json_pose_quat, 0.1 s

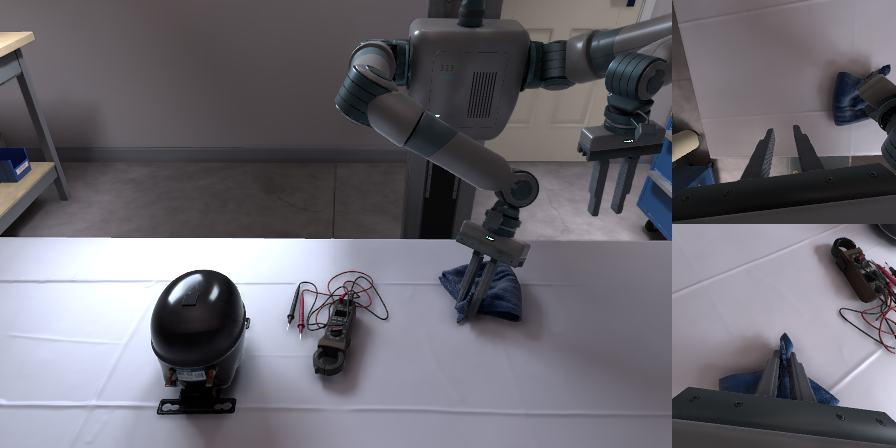R 687 -37 16, 37 -29 -88, -62 -79 0, 16. L 588 217 205, -1 10 -99, 12 -99 -10, 34. Camera 1460 -239 733, -83 -7 -56, -8 100 0
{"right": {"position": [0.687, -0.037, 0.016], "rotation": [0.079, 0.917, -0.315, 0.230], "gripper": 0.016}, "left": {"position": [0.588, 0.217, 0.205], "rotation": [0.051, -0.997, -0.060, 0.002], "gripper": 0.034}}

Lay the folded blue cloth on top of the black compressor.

{"right": {"position": [0.687, -0.039, 0.014], "rotation": [0.080, 0.917, -0.315, 0.229], "gripper": 0.007}}
